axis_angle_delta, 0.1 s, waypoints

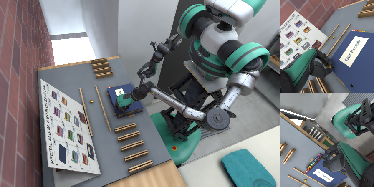R 361 -178 114, 88 0 -47, -47 -5 -88, 12, tips 15 33 124, 24 60 125, 6 60 125, -10 41 66, -22 39 60. L 543 34 87, 1 0 -100, -92 40 -1, 9, tips 15 -32 125, 24 -55 126, 6 -58 126, -11 -42 56, -22 -41 51. Base. Camera 756 578 868, -33 -59 -74, -92 38 11

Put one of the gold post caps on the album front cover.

right position: 0.1 0.0 -0.1; gripper: 1.2; thumb: 0.0 0.0 0.0; index: 0.0 0.0 0.0; middle: 0.0 0.0 0.0; ring: 0.0 0.0 -0.1; little: 0.0 0.0 -0.1
left position: -0.4 -0.2 -0.1; rotation: 0.21 0.33 0.92 0.6; gripper: 0.0; thumb: 0.2 -1.5 -0.4; index: -0.2 0.6 -0.2; middle: 0.0 0.7 -0.3; ring: 0.1 0.1 0.0; little: 0.0 0.0 0.0
base: 0.0 0.0 0.0
